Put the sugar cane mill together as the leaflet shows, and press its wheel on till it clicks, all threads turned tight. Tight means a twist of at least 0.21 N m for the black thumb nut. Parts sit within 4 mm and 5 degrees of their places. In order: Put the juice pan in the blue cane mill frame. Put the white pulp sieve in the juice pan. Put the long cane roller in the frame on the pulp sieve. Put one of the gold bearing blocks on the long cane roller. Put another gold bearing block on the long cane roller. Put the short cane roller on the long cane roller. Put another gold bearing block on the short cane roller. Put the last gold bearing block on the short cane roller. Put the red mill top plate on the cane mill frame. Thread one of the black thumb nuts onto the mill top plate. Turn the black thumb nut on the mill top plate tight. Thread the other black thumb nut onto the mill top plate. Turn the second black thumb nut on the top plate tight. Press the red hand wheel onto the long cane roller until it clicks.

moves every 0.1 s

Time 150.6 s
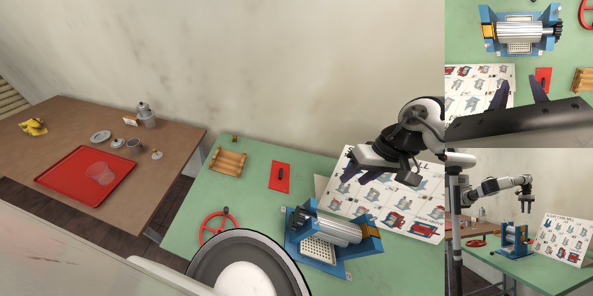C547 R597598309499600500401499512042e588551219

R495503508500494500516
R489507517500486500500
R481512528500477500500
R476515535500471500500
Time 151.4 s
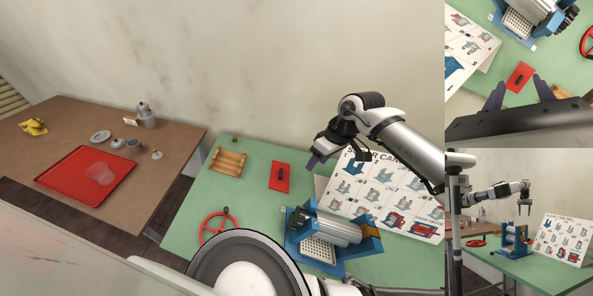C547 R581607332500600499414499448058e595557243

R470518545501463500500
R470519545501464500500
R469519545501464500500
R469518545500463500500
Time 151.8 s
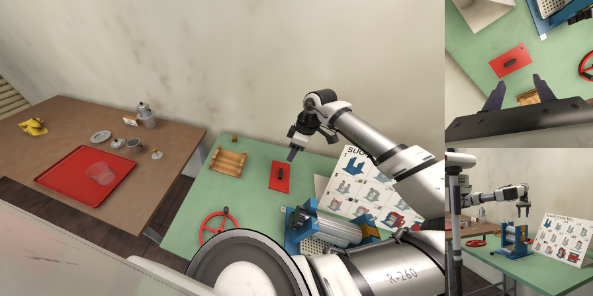C547 R568615350500600499451499413058e594562264

R470518545500463500500
R470518545500463500500
R470519545501463500500
R469519545501463500500
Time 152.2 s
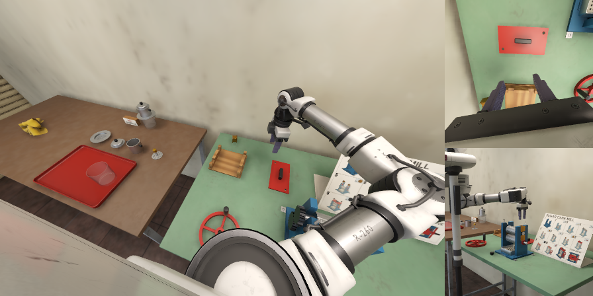C547 R556622368500600499501499400058e589567284

R470518545501464500500
R469518545500464500500
R470518545500463500500
R469518545501463500500
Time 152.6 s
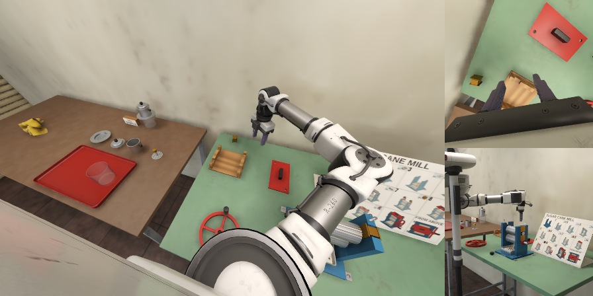C547 R543630387500600499550499414058e578572303

R470519545501463500500
R470519545501463500500
R470518545500463500500
R470518544500464500500
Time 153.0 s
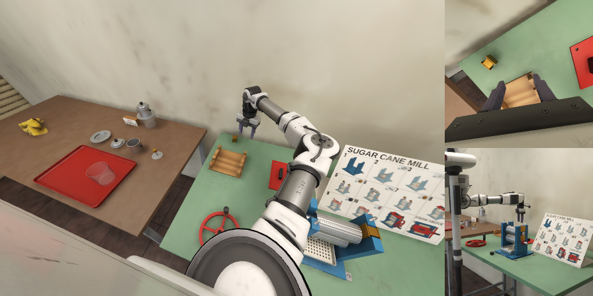C547 R531638405500600499587499450058e561577320

R472516542501466500500
R476515537501470500500
R482511528501477500500
R488507519501485500500
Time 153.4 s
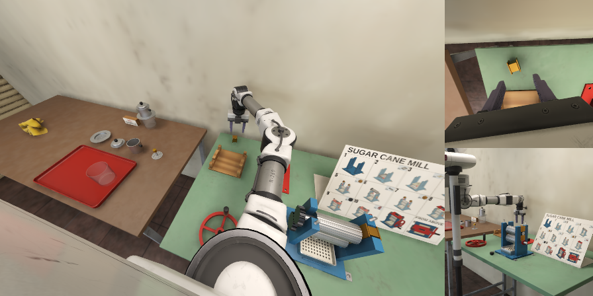C547 R520644419500600499599500490058e541580331

R495503510501492500500
hold
R501500501500500500500
hold
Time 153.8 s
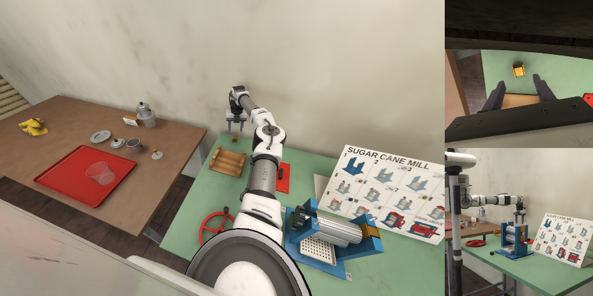C547 R519645422500600500600500497058e536581333

R500500500
hold
hold
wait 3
R500512500
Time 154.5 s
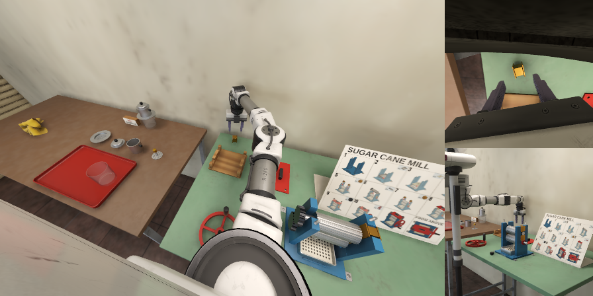C547 R519645422500600500600500497058e536581333

R500524501
R500534501
R500534501
R500530500
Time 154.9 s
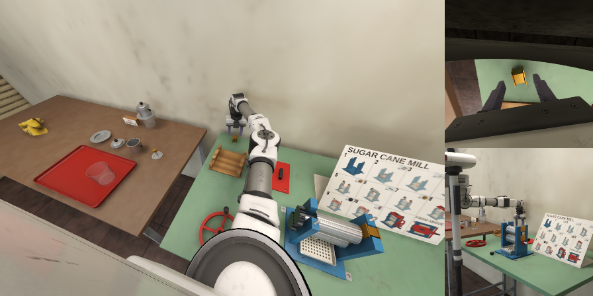C547 R519656422500600500600500497058e534587333

R500523500
R500513500
hold
hold
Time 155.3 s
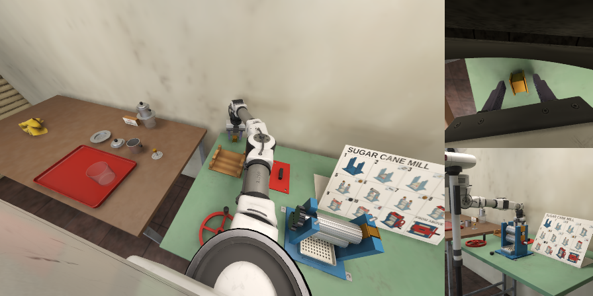C547 R519662422500600500600500497058e532590334

R500499500500501500460
R500500500500501500460
R500500500500500500460
hold
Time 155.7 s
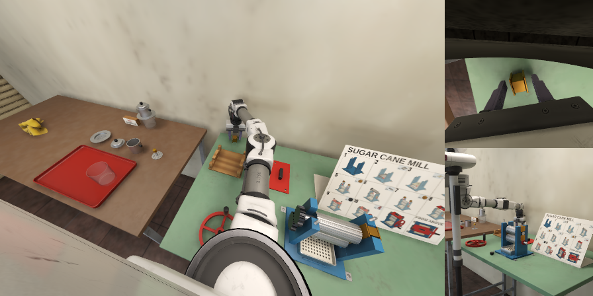C547 R519662422500600500600500496052e532590334

R500500500500500500460
R500500500500500500462
hold
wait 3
R500488499
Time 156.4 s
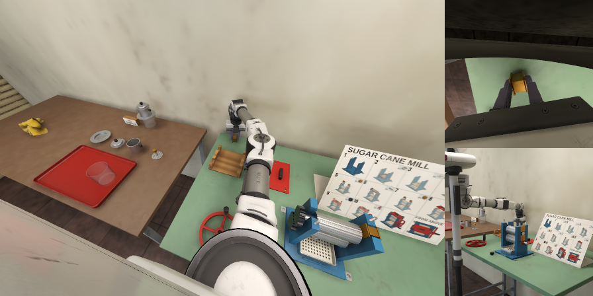C547 R519662422500600500600500496029e532590334

R501476496
R505466487501501500500
R510465475500502500500
R516466460500503501500
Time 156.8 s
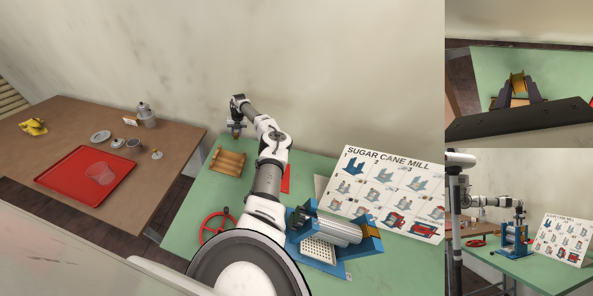C547 R521651417501600501600499495029e544584330

R520468449499503501500
R523469442499504500500e562485456
R522469440499504500500e555488455
R522468440499504501500
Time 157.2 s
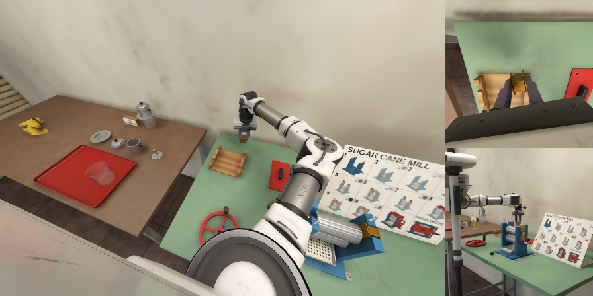C547 R529639395500600501599500490029e569577313

R522469441499504501500
R522469441499504500500
R522469441499504500500
R522468440499504500500
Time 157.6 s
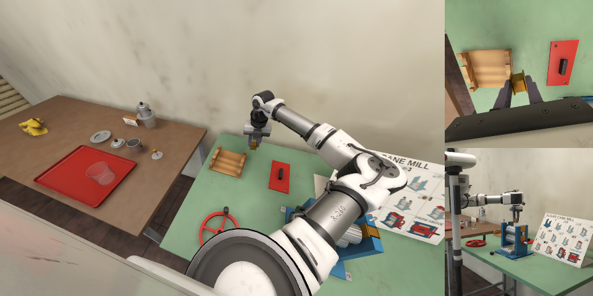C547 R538627372500600501599500485029e584571293

R523468440499504501500
R523469441499504500500
R523470441499504500500
R522472440499504500500
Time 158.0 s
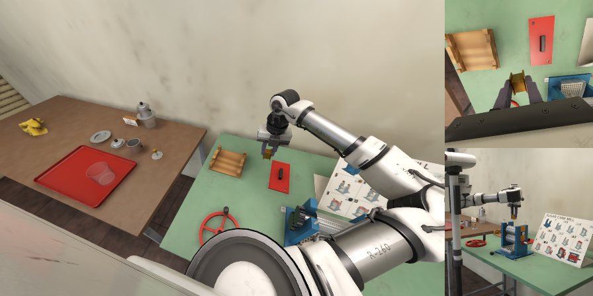C547 R548615348501600500598500479029e593565270

R523474438500504501500
R524479437500504501500
R525483436499504500500e497485424
R524489436499504500500e490485422
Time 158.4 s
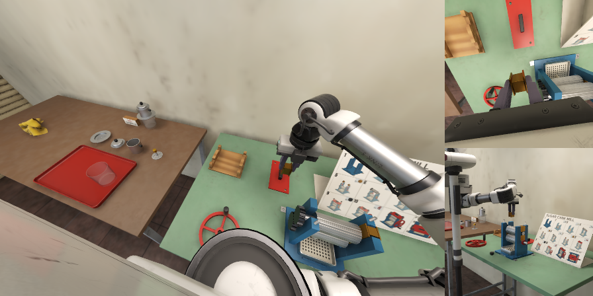C547 R557606323500600501597500474029e595562242

R524493436499504500500e485495422
R523496439499504501500
R521498446499503501500
R515499459500502500500
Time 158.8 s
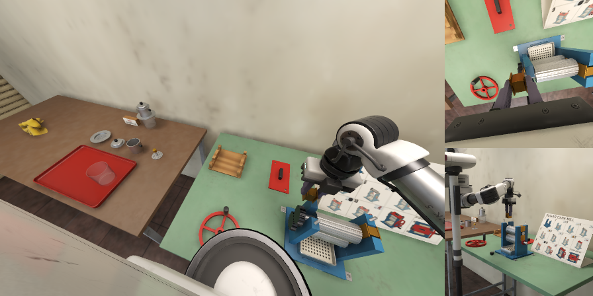C547 R566604301500600500595500469029e589563213

R511499472500502500500e483499465
R506499485e489494481
Re495494493
hold
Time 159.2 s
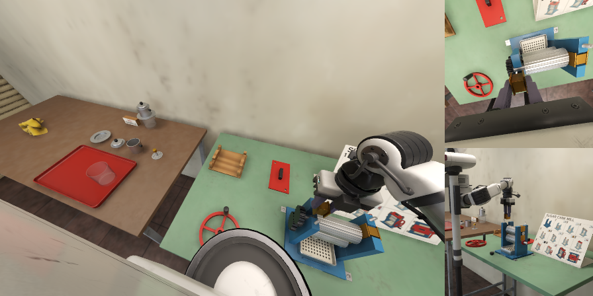C547 R569604291500600500594500467029e584563203

hold
hold
hold
R500500500
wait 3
R501505500
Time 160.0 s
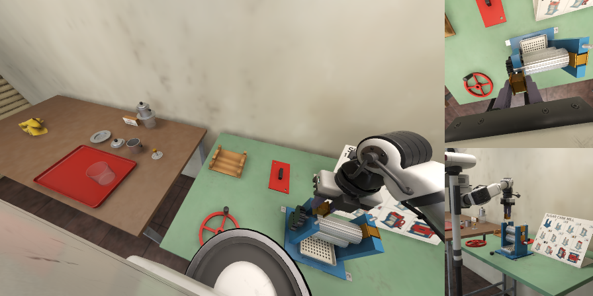C547 R569604291500600500594500467029e584563203

R502512501499500500500
R501515501
R500513500
R500513500
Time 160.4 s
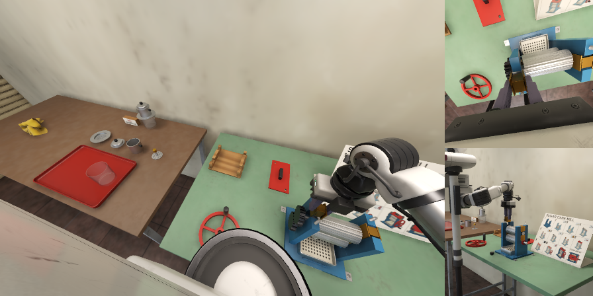C547 R570610291500600499594500467029e585565204

R500514500
R500516500
R500517500
R500515500
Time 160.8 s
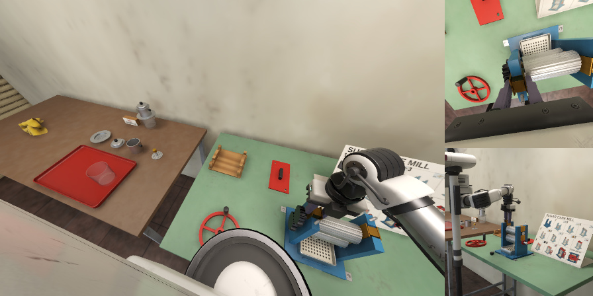C547 R570616291500600499594500467029e585569203

R500511500
R500506500
hold
hold
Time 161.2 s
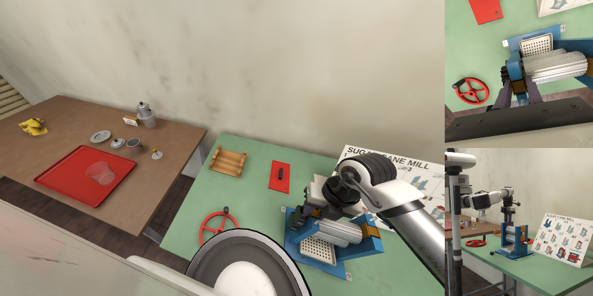C547 R570619292500600499594500467029e585570203

R500501500500500500513
hold
hold
hold
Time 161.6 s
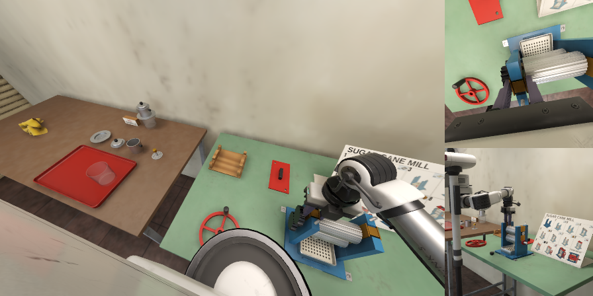C547 R570619292500600499594500467037e585570203

hold
hold
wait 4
R499490500
R499478501
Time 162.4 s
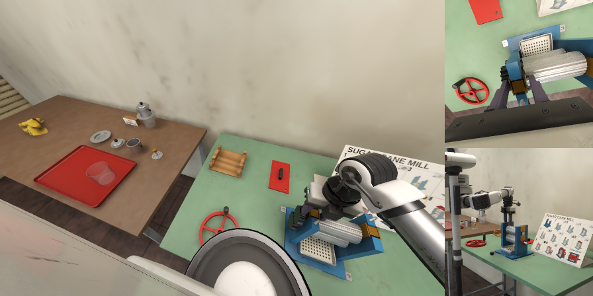C547 R570619291500600499594500467041e585570203

R500469506
R501469513500500500540
R503478527500500500540
R504491540500502500540
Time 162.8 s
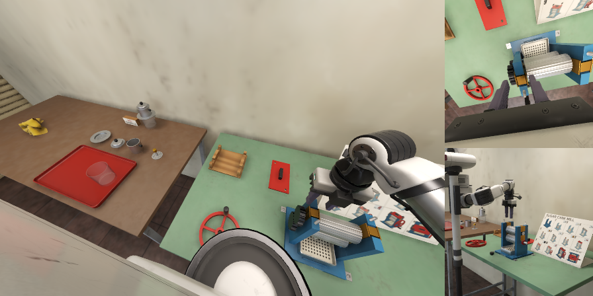C547 R570607297500600499594500467042e587563210

R504505551500509500540
R505516555500517500540e515490554
R504525551500527500537e512496549
R504532544501535500500e508501543
